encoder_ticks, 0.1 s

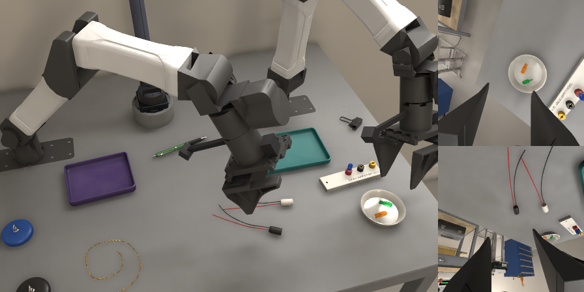R joints 53 43 51 56 91 -6, 386 123 111, 32 40 -86, -84 53 -7, 70. L joints -30 2 113 41 78 76, 412 410 101, 44 1 -90, -87 -22 -43, 70. Camera 873 -77 776, -67 19 -72, 27 96 0
2654,2536,2623,2685,3086,1979,70,1712,2076,3334,2515,2932,2911,70

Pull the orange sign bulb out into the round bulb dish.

2654,2536,2623,2685,3086,1979,70,1726,1997,3403,2453,2993,2938,70
